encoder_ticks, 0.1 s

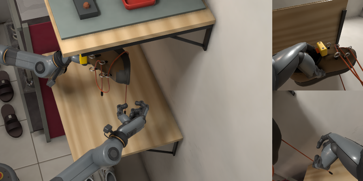R joints 35 63 -49 88 17 15 139, 697 -185 249, 22 97 -9, 98 -22 -2, 13, tips 17 26 107, 26 66 108, 6 44 75, -13 40 67. L joints 32 21 -37 95 -98 -35 140, 627 -47 399, 88 -47 4, -9 -24 -97, 58, tips 18 -9 124, 27 -81 125, 6 -85 125, -16 -88 121. Torso joints 653. Camera 324 -1005 1558, 25 53 -81, 93 -36 5
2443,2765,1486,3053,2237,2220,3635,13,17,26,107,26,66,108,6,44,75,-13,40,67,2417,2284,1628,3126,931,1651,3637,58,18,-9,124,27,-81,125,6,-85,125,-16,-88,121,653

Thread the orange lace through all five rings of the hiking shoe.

2470,2751,1468,3069,2236,2208,3641,14,17,25,107,26,66,108,6,44,75,-13,40,66,2418,2284,1628,3126,929,1647,3642,43,23,-60,108,27,-54,119,6,-71,122,-22,-82,121,653
